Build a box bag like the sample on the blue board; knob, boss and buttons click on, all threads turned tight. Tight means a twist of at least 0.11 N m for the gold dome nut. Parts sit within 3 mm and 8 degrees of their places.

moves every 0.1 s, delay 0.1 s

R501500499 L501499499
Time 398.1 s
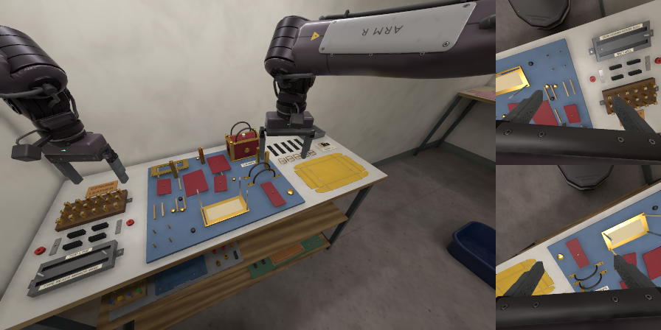C539 R525575352500600500400500498110e566500286 L403580333500600500400500498110e393503258 E498540

B503498503
B509495512
R502500499 B518490523
L502500501 B527485533
B535481542
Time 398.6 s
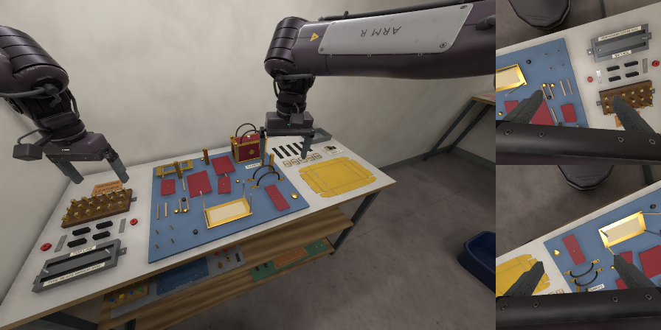C539 R525575352500600500400500498110e567500286 L403580334500600500400500498110e393503260 E498540

B540478549
B543477552
B544477553
B543477553
B540479550
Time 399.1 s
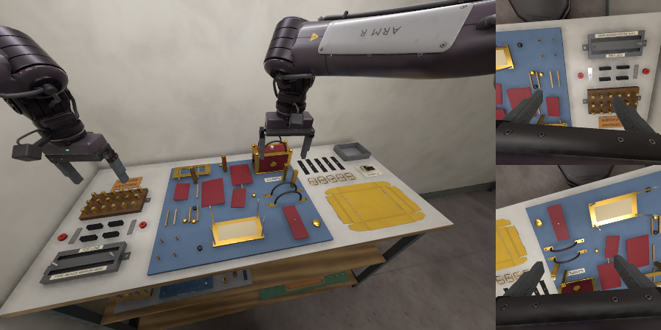C539 R525576352500600500400500498110e566500282 L403580333500600500400500498110e392503258 E498540

B534482542
B527485534
B520489525
B511494514
hold
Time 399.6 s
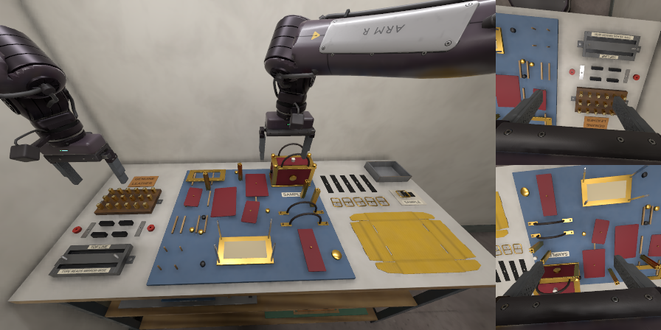C539 R525575351500600500400500498110e566500284 L403580332500600500400500498110e392503256 E498540

hold
hold
R501500500
hold
hold
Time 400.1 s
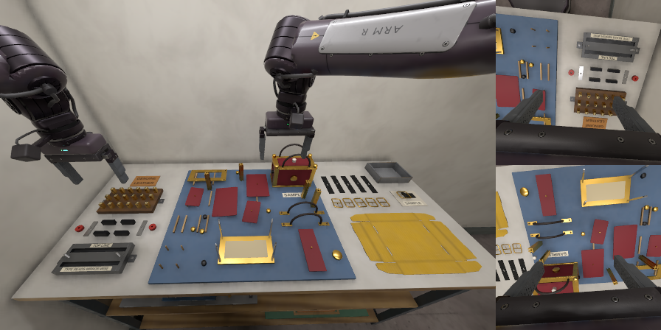C539 R525575352500600500400500498110e566500287 L403580333500600500400500498110e393503258 E498540

hold
hold
hold
hold
E501506
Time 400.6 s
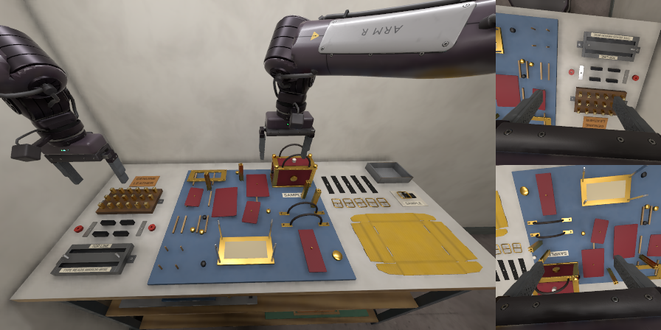C539 R525575352500600500400500498110e566500287 L403580333500600500400500498110e393503258 E498540

E503522
E506539
E507542
E505529
hold
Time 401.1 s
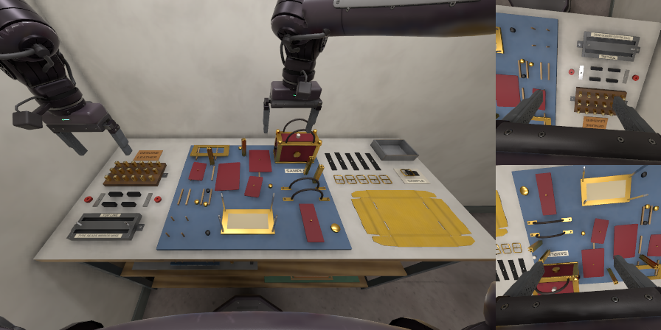C549 R528572353500600500400500500110e567497287 L405577337500600500400500500110e393500262 E500549

hold
hold
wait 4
L500499498
L498498498
L495496497501499500500
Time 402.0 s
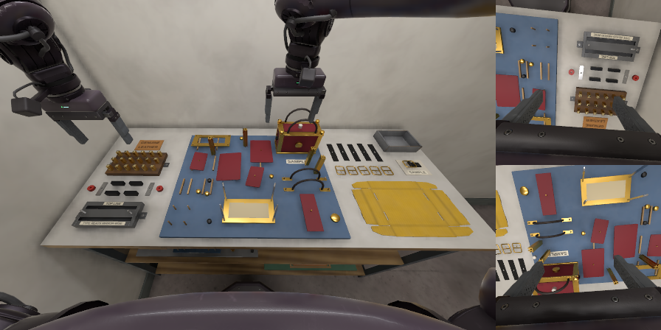C550 R528572353500600500400500501110e568497287 L405577337500600500400500501110e393500263 E500550

L492495495
L489495494502499500500
L486494493502498500500e497499491
L484494491502498500500e498498490
L482494490503499499500e496499488
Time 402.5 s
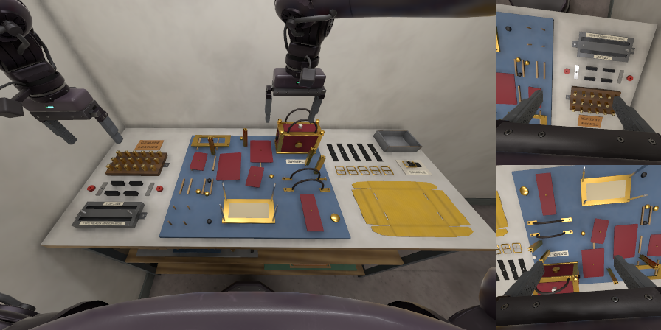C550 R528572353500600500400500501110e568497287 L399575335501600503400501498110e391500257 E500550

L481494489503498499500e494501486
L479494487503498499500e494502486
L478496485503498498500e493504484
L478497484503498498500e492505483
L479498483503498498500e491506483
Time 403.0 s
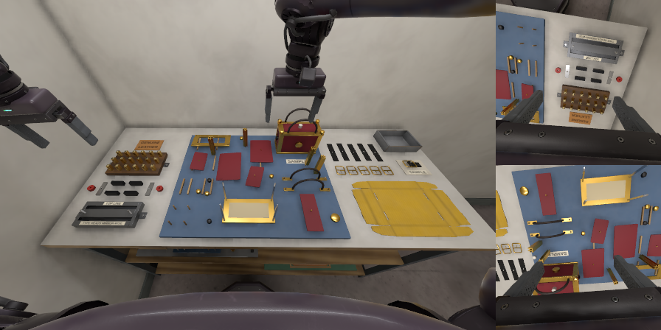C550 R528572353500600500400500501110e568497287 L387572329504600509400504495110e386502246 E500550

L480500482503499497500e491508482
L482504482503500496500e490511481
L484506482504500495500e490513481
L486508482504500495500
L489512482503501495500
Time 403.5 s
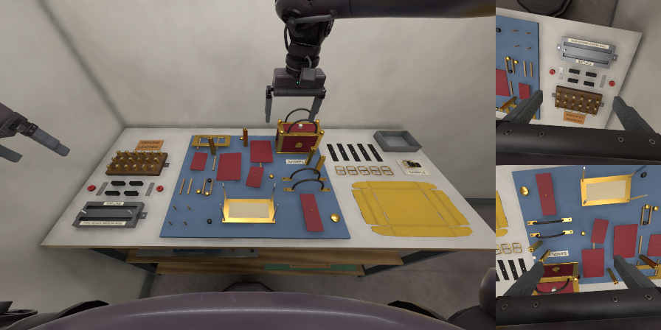C549 R528572354500600500400500501110e568497287 L377574321511598515401512494110e381507236 E500550

L493515484503503494500
L497516487504504493500
L501518489504505493500e489525489
L506519491504506493500e489527492
L510520494504507493500e490527494
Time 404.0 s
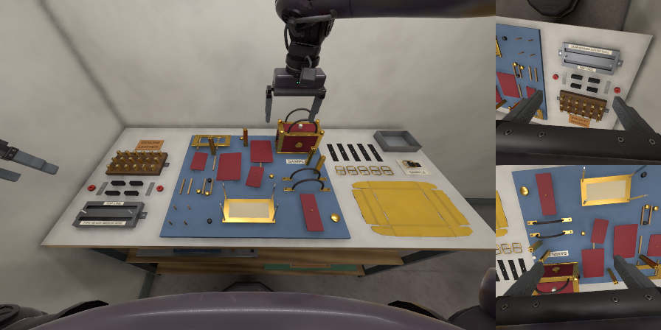C549 R528572354500600500400500501110e568497287 L373584313526594521403526503110e374522225 E500550

L514520497505508493500e490529497
L519520500505510493500e491528501
L523519503505511494500e492528505
L526517505505512494500e493527509
L528515507506514495500e494525512
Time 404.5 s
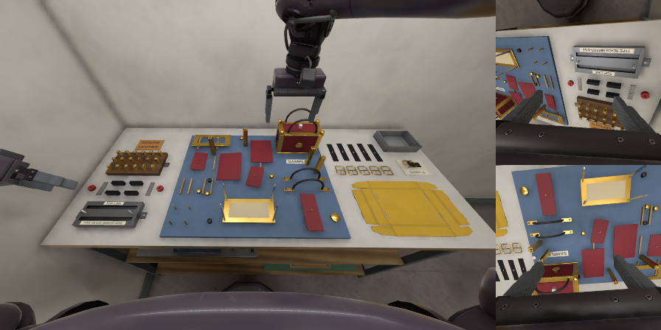C549 R528572354500600500400500501110e568497288 L381594313541588523409537520110e371534224 E500550

L530513509506515496500e494523514
L532510510506515496500e495520517
L533508510506515497500e496519519
L533505510506516498500e497515522
L532503509506516499500e498510522
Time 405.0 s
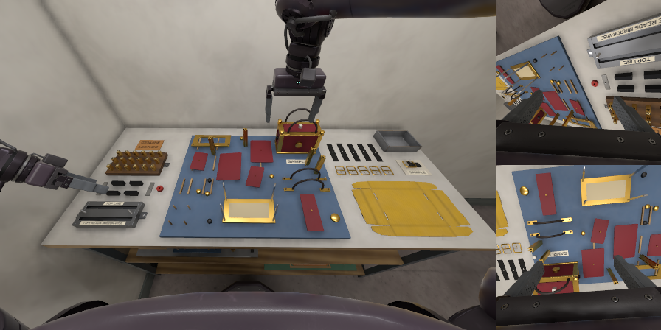C549 R528572354500600500400500501110e568497287 L400602319555581518424539552110e368547233 E500550

L530501509507516500500e499507523
L529499508507516501500e500506522
L527498507507516502500e501503523
L524497505506516503500e502500521
L522496505506515504500e502499521
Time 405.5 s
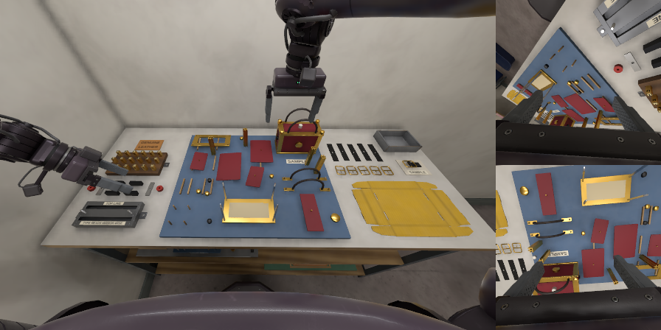C549 R528572354500600500400500501110e568497287 L415603324558581510445530578110e368549244 E500550

Re497502502 L519496504506514505500e503493520
L516495503505513505500e503491518
L514493503506514506500e504486517
L511494502505513506500e503487516
L508494501505511506500e504488513
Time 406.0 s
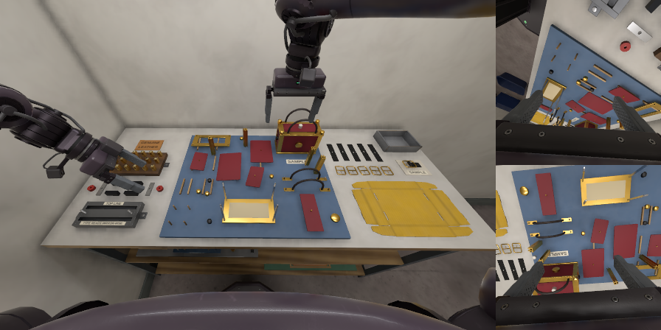C550 R528572353500600500400500501110e568497287 L423601327553585504463518591110e369545251 E500550

L506495501504510506500e504486512
L504494501504509505500e504487510
L502494501504508505500e504489509
L501495500503507506500e503488507
L500495500503506505500e504487506
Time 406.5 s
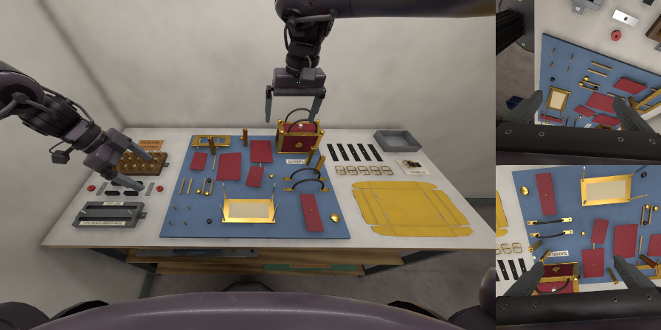C550 R528572353500600500400500501110e568497287 L426598328544590502480507598110e371539255 E500550

L500495500503505505500e504488505
L499495499502505504500e504490506
L499496499502504503500e503492504
L499497499502503503500e503492503
L499497499501502503500
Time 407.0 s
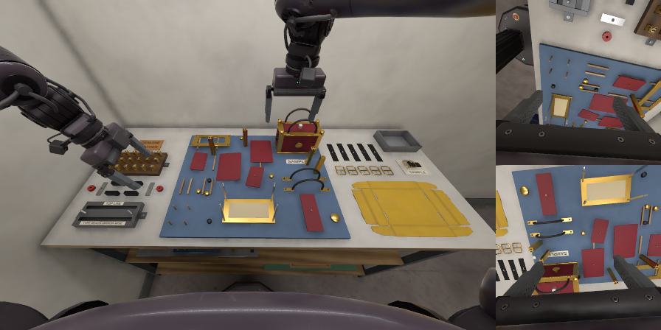C550 R528572353500600500400500501110e568497287 L425596328536593503490501599110e372533257 E500550

hold
L500498499500501501500
hold
hold
hold
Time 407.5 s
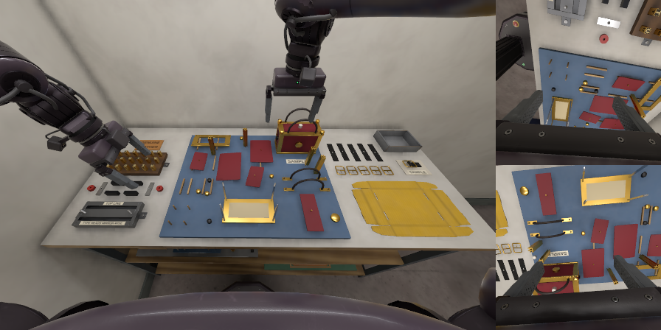C550 R528572353500600500400500501110e568497287 L424595328534594502492500600110e373532257 E500550

hold
L502499498
hold
L502499498
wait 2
R504501497500497501500
R508504494500493502500
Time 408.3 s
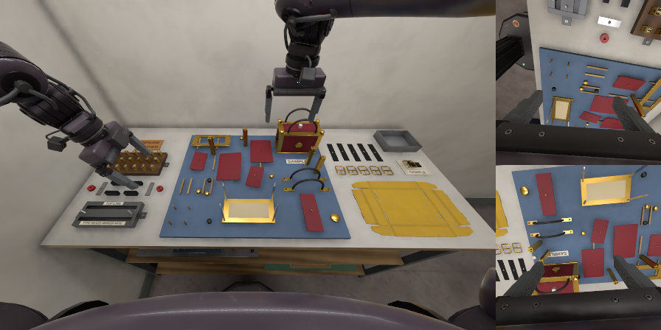C550 R529572353500600500400500499110e569497287 L424595328534594502492501600110e373532257 E500550

R516507490501487503500
R523509487501481504500
R530513483502475506500 L502498498
R535516480503470508500
R537518477504467508500e552518481
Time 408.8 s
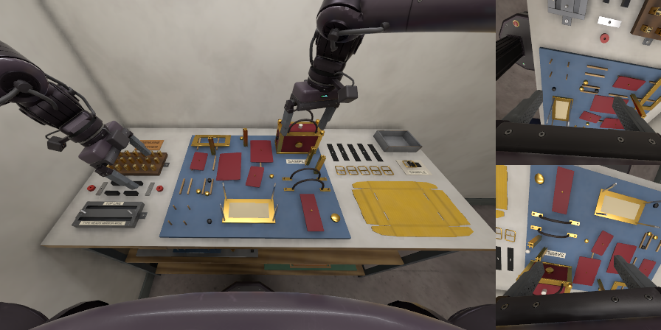C550 R540578347491600501407492465110e583498282 L425595328534594502492501600110e373532257 E500550

R538518477506466507500e551525480
R538519478507465507500e548531478
R539518478507465507500e542531475
R538517478508467507500e537532473
R535516479509469507500e532532473
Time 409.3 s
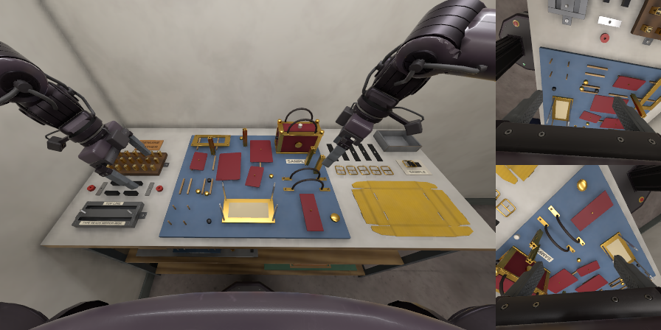C549 R562589334474597503455490411110e615516265 L424595328534594502492501600110e372532257 E500550

R530515482508473505500e524528477
R524512485507478504500e517526483
R516507490505485503500e510519490
R509504494503492501500
R503501497502497500500
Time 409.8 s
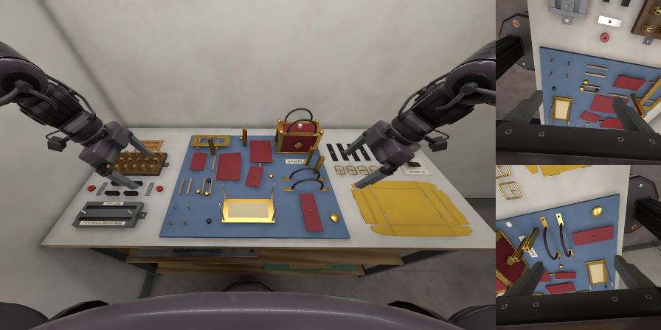C549 R574595327466594503490500401110e624529255 L424595328534594502492501600110e372532258 E500550

hold
R500499498
hold
R500500499500499500460
R500501502501497499460
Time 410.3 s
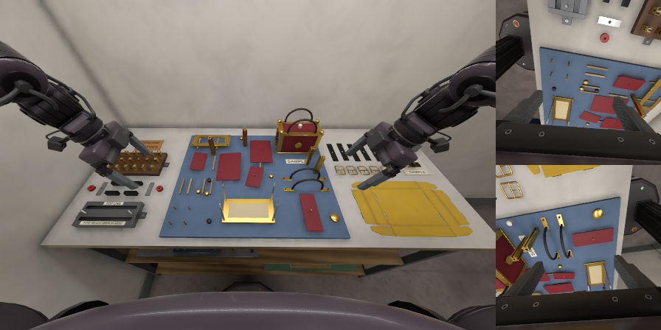C549 R574595327466594504491501400110e624529255 L424595328534594502492500600110e372532258 E500550

R499502504502494498460
R498505509504487497500
R498508514506481495500
R498511519507475493460
R497513523508469492460e482488531
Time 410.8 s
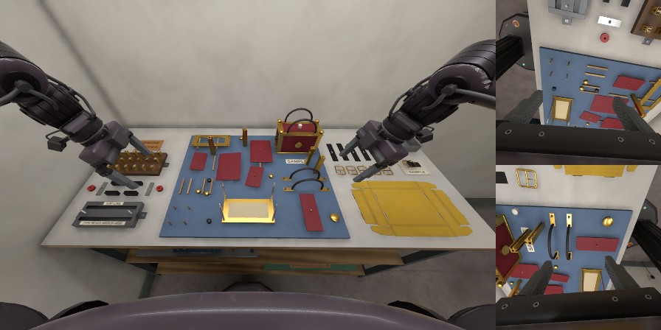C549 R573599334473596502521508403070e620524263 L424595328534594502492500600110e372532258 E500550

R497514524508466491466
R497514525507465491500e478494533
R497514525506465492500
R497515525505465492500e474498532
R497514525504465492500e473501531
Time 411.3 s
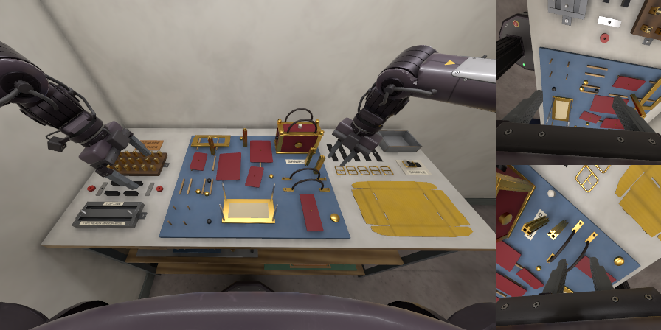C550 R572607347486599500574510434036e610521277 L424595328534594502492500600110e372532257 E500550

R496513523503466492500
R497511520502471494500
R499508515501477495500e481506519
R500506509501484496500e488509514
R500504505501491498500e491504509
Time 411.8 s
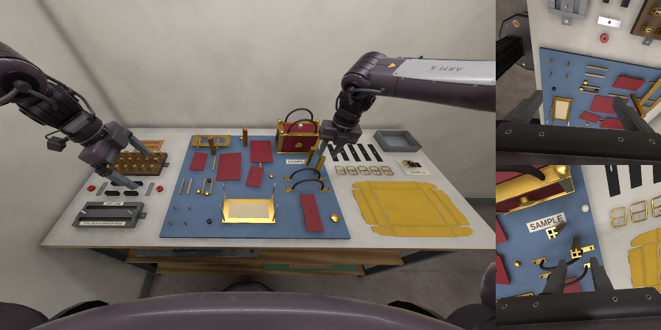C550 R570614359499600499599500485036e597522291 L424595328534594502492500600110e373532257 E500550

R500501502500496500500
R501499500500499500500
hold
hold
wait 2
R501499497
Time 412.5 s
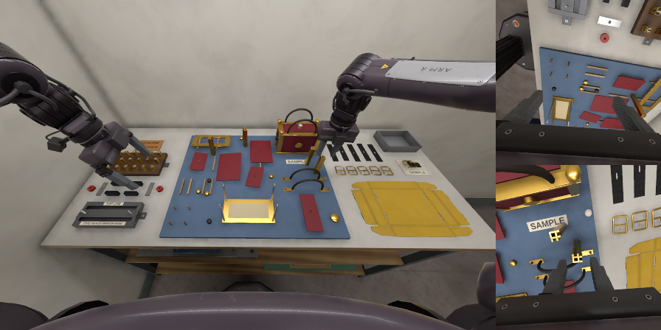C550 R570614360500600500599500488036e595522292 L424595328534594502492501600110e372532257 E500550

hold
hold
hold
R501502499
R501505499
R500510498
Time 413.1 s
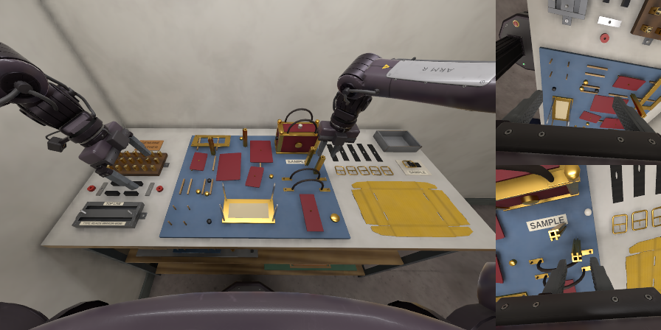C550 R570615360500600500599500488036e596523292 L424595328534594502492500600110e372532257 E500550

R500515499500499500500
R500519499
R500520499e501518506
R500519499
R500517499501499500500
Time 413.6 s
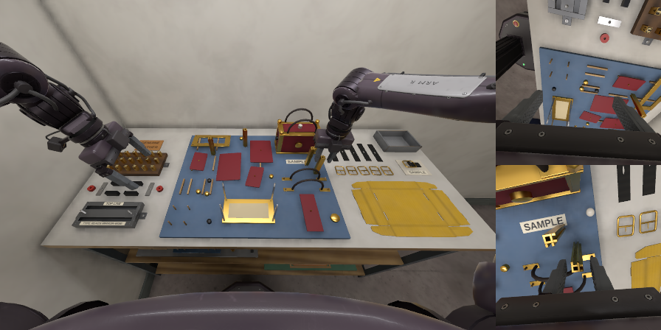C550 R570623360500600499599500489036e596528294 L424595328534594502492501600110e373532257 E500550

R500511499
R500506498
R500502499e499507503
hold
hold
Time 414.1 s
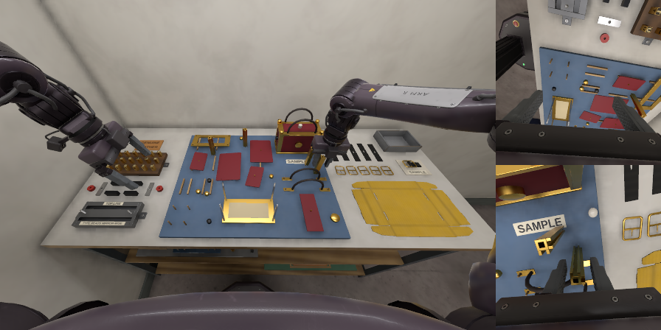C550 R570629360500600500600500490036e597532295 L424595328534594502492500600110e372532257 E500550

R501499499500500500464
hold
hold
hold
hold
hold
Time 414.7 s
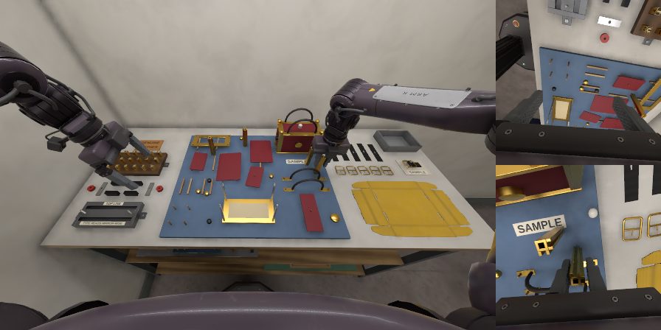C550 R570629360500600500600500490017e597532295 L424595328534594502492501600110e372532257 E500550

hold
hold
R500494498
R500488498
R501479499
R500470498
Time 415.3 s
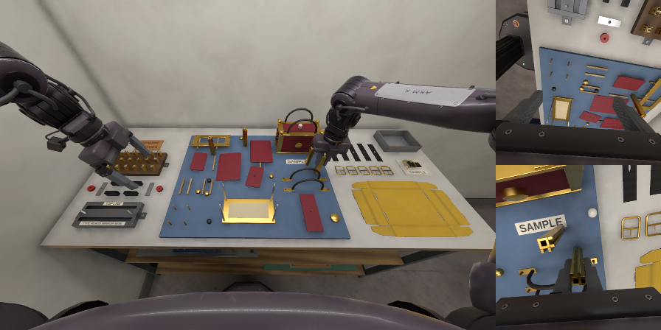C550 R570625359500600500599500490016e597530294 L424595328534594502492501600110e372532257 E500550

R495464494
R490464487500498500500
R481469478500490500500
R473475470499480500500
R468480466499470500500e499483492
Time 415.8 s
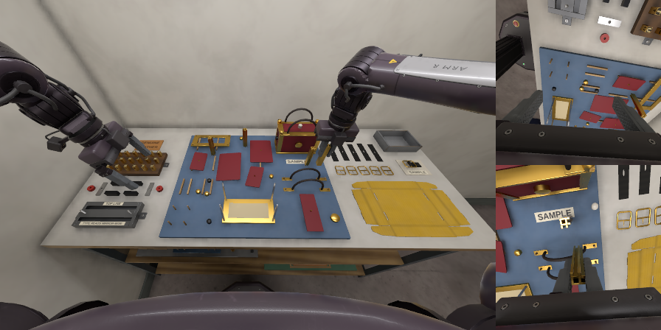C550 R565609354500600501600500497016e599523290 L424595328534594502492501600110e372532257 E500550

R465482463500464500500e494475490
R465484462500463500500e492476490
R465484462499463500500e493482493
R465484462499462501500e492485495
R465485462499462501500
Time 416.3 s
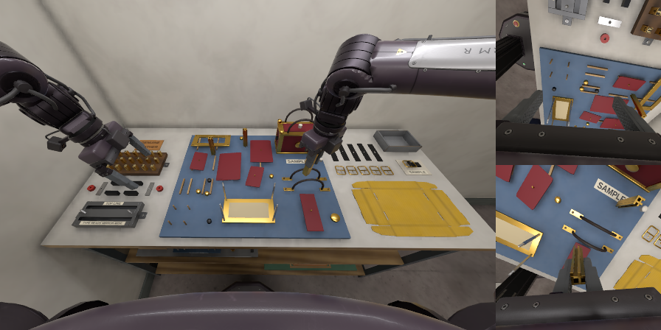C549 R546599335501600501581499559016e598511284 L424595328534594502492501600110e373532257 E500550

R465485462500462500500
R465485463500463500500
R467486465499465501500
R471490468499469501500
R482500479500479500500e488493502
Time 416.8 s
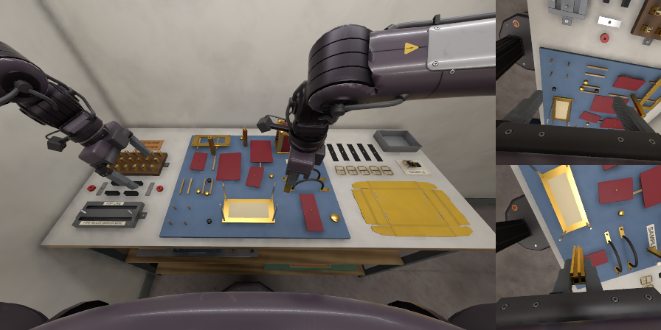C549 R526591315500600500522500598016e592504282 L424595328534594502492501600110e373532258 E500550

R492508489500490500500e492498504
R497510496499496501500
R500508499
R501504499
hold
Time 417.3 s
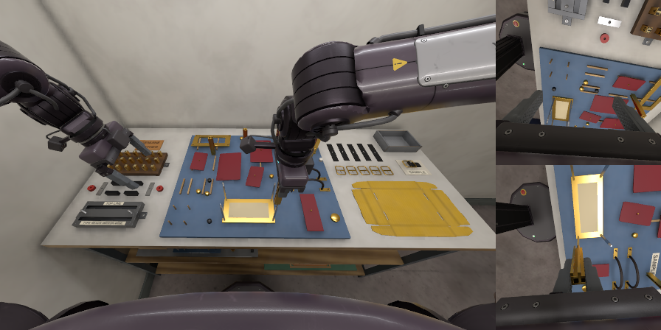C550 R520594309500600499500501600016e589503284 L424595328534594502492501600110e373532257 E500550

hold
hold
hold
R502501500
R502502500
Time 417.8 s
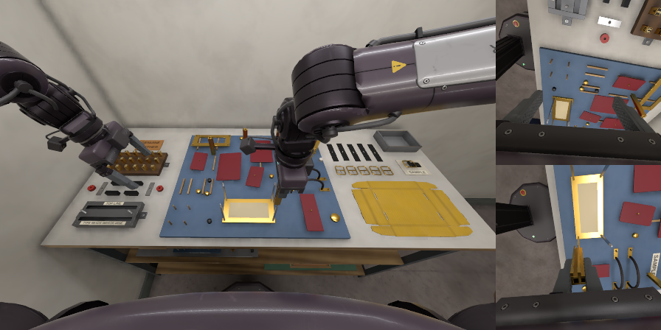C549 R520594309500600500501500600016e589503284 L424595328534594502492500600110e373532258 E500550

R501503499501501500500
R501504499
R501505499
R501505499
R501505498
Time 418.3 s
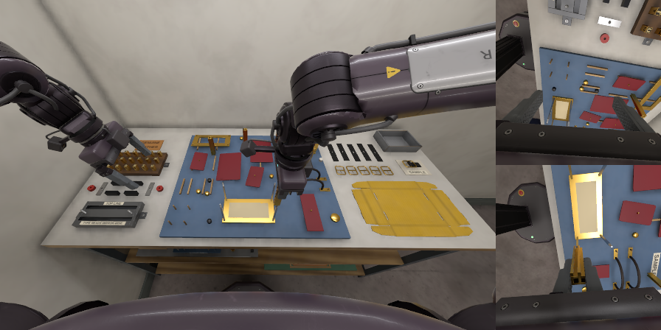C549 R521597309500600500502500600016e588504285 L424595328534594502492501600110e373532258 E500550

R501505498
R501504499
R501503499
hold
hold
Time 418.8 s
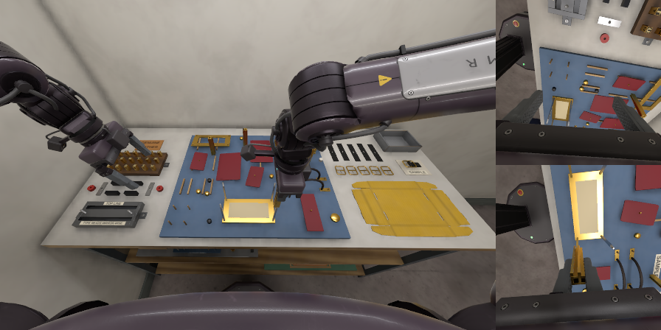C549 R521599309500600500502500600016e588505286 L424595328534594502492501600110e373532258 E500550

hold
R501501499
R501504499
R501509499
R501514499
R501519499
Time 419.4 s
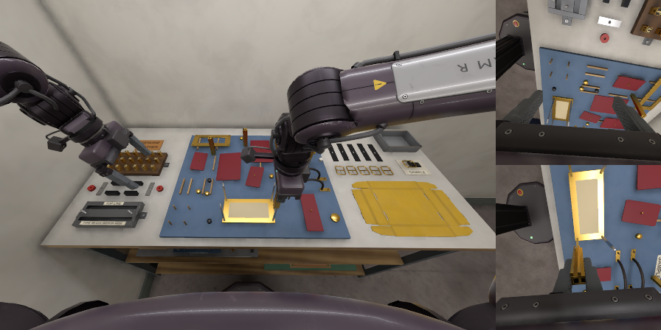C549 R521602309500600500502500600016e588506287 L424595328534594502492500600110e373532258 E500550

R501524498
R501527499
R501528499e492511512
R501527499
R501524498
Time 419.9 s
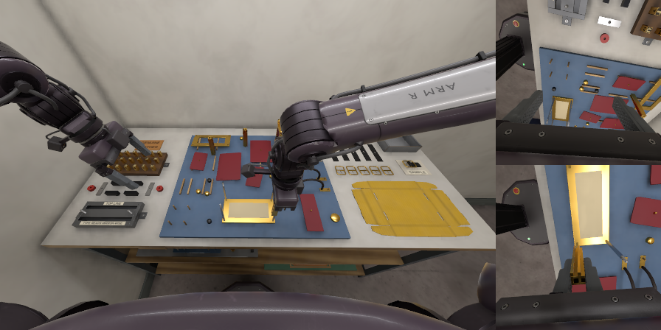C549 R521615309500600500501500600016e585512293 L424595328534594502492501600110e373532257 E500550

R501520499
R501516499
R501510499
R501506498
hold
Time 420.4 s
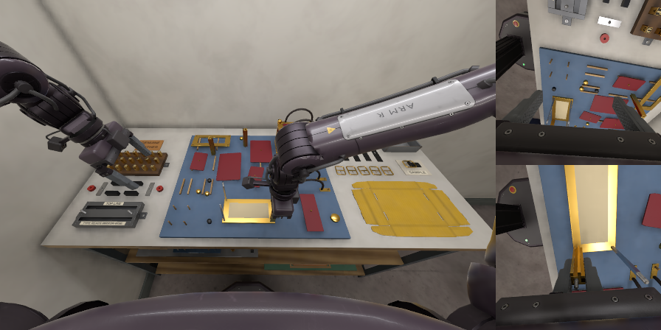C550 R521626309500600500502500600016e583518297 L424595328534594502492501600110e373532257 E500550

R501500499500500500510
hold
hold
hold
hold
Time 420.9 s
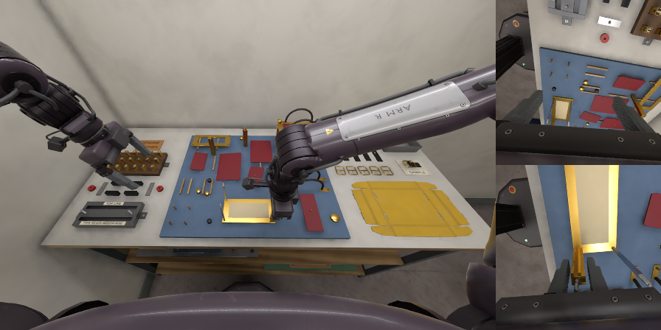C549 R521627309500600500502500600026e583518297 L424595328534594502492501600110e373532257 E500550

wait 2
R501495498 L503500502502503501460
R501489498 L506502507504506502460
R501480499 L511504514506512503460
R501473500 L515506521509518504500
R503470500500503500500 L519509529511523506460
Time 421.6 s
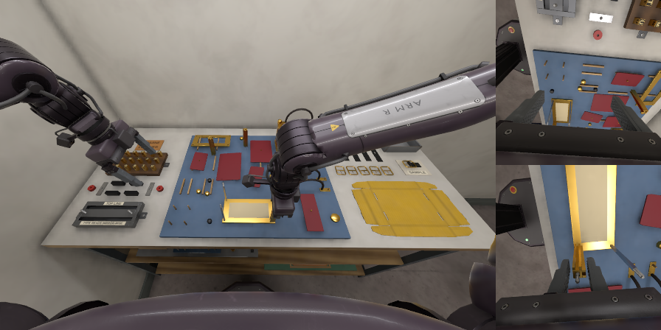C549 R521620309500600501501499600026e585514294 L428597333531595504507493600090e376529263 E500550

R505471500500507501500e509487486 L522511534513528508460e523481533
R510478502500515502500 L524512538514531509467e526484535
R515485503499524503500 L525511539514532510500e528493538
R519490505499530503500 L526512539513533511500
R521493506499534504500 L526512539512533511500
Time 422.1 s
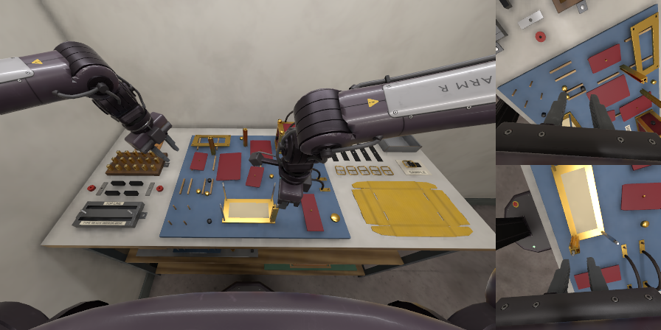C549 R524609310497600500524500597026e592511288 L439603351522597512555478580036e387523279 E500550

R521494505499535504500 L525512539511533512500e537500535
R521494505498535504500 L525511539511533512500e540503534
R520494505497536504500 L524511538509533513500e543504531
R521494505497536504500 L522511537508531513500e543508528
R521494506496535504500 L519509531507526511500e538509522
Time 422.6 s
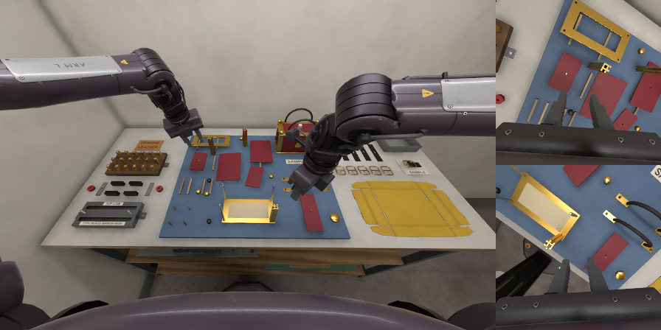C550 R537605314489599501584508554026e609518277 L454610375508597521597487520036e412523299 E500550

R520494506496535504500 L515506524505521509500
R520494505495535504500 L509504516504514507500
R520493505495535504500e513509486 L505502509502508504500
R519493505494535504500e511507487 L501500503501504501500e507507505
R519493506494535504500e510509488 L499499500501501500500
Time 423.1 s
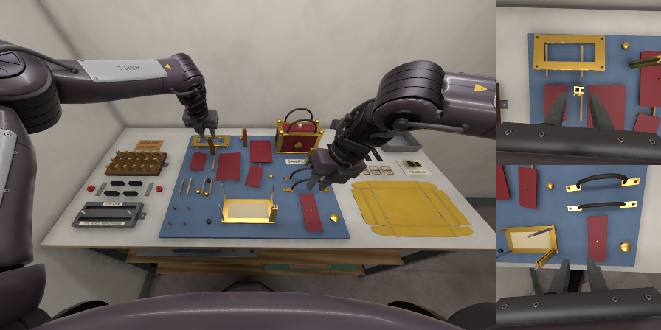C550 R548602318482598502598518488026e617524267 L460614386503597526599500489036e422525304 E500550

R519494506493535504500e509510489
R519494506493534504500e508509490
R520494506492534504500e506507491
R520493506491534504500
R520493505491534504500
